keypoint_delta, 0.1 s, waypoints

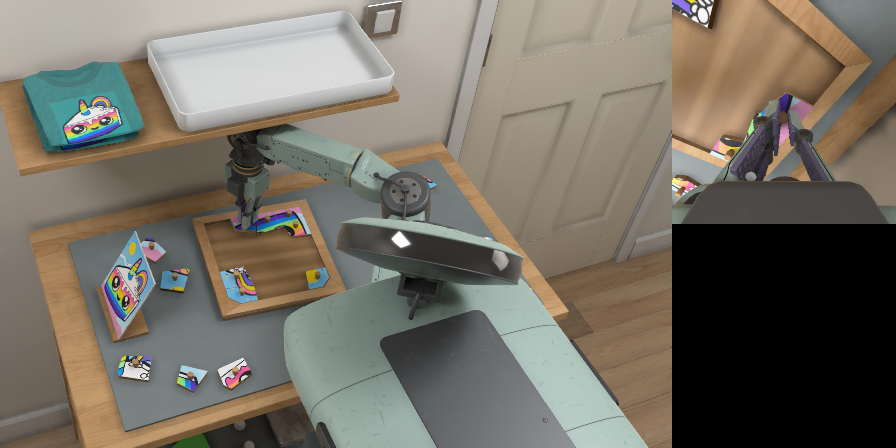R -70 1410 1401, 0 100 0, -79 0 61, 9. Base. Camera 1463, 7 71 70, 100 -9 0

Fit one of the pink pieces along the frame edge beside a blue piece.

R502506502495499503503499498 B500500500
